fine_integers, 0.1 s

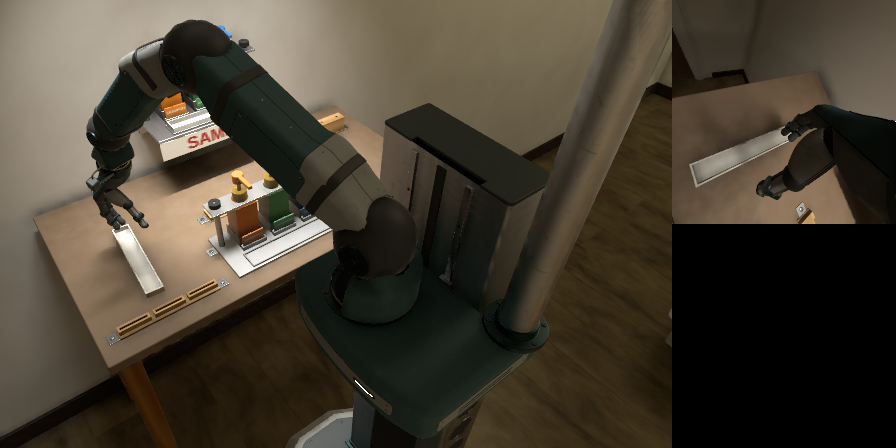R 262 -560 954, -21 34 -92, 40 -82 -40, 77, tips 15 1 125, 21 93 126, 4 93 125. Base. Camera 413 369 1720, -45 -58 -67, -80 60 2
26158,-56007,95427,-26691,-6319,1802,7680,1519,104,12476,2112,9282,12561,394,9284,12531,0,0,0

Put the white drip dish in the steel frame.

26565,-55802,93502,-27607,-7911,2375,7666,1451,93,12476,2110,9298,12560,396,9299,12532,2,0,-1
